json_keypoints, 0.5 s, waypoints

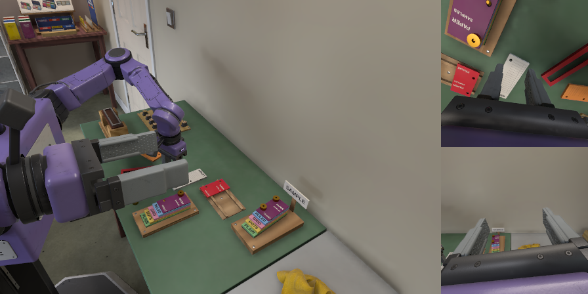R 427 -294 488, 93 36 -7, 36 -91 20, 94. L 432 153 84, 0 0 -100, -67 74 0, 40. Base. Camera 446 -580 708, 16 79 -59, 99 -17 4
{"right": {"points": [315.4, -337.1, 496.9, 406.6, -242.5, 476.9, 447.9, -346.2, 500.1]}, "left": {"points": [431.6, 153.0, 204.0, 411.6, 175.5, 84.1, 451.6, 131.0, 84.0]}, "base": [0.0, 0.0, 0.000]}

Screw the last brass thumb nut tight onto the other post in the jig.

{"right": {"points": [316.1, -337.2, 496.7, 407.3, -242.7, 476.6, 448.6, -346.4, 499.8]}, "left": {"points": [432.0, 152.7, 204.0, 411.8, 175.1, 84.1, 451.8, 130.7, 83.9]}, "base": [-0.4, 0.0, 0.206]}
